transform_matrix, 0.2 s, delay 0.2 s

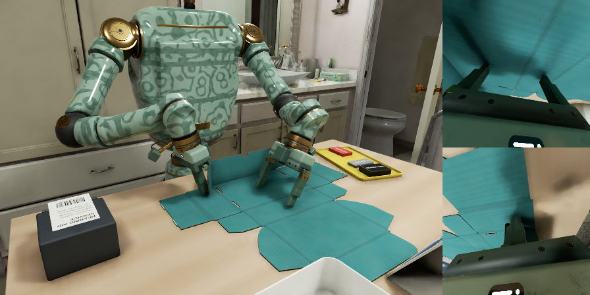R 434 -147 23, 11 26 -96, -99 0 -11, 0. L 540 3 18, 0 -47 -88, 100 0 0, 106. Base. Camera 1047 -460 372, -81 49 -33, 51 86 0
right matrix: 0.025 -0.994 0.105 0.434 -0.965 0.004 0.261 -0.147 -0.260 -0.108 -0.959 0.023; gripper: 0.000
left matrix: 0.004 1.000 -0.002 0.540 0.882 -0.005 -0.472 0.003 -0.472 0.000 -0.882 0.018; gripper: 0.106
base: 0.000 0.000 0.000

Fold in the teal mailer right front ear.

right matrix: 0.023 -0.994 0.108 0.452 -0.965 0.006 0.261 -0.104 -0.261 -0.110 -0.959 0.023
left matrix: 0.006 1.000 -0.007 0.539 0.885 -0.009 -0.466 0.003 -0.466 -0.003 -0.885 0.009; gripper: 0.107
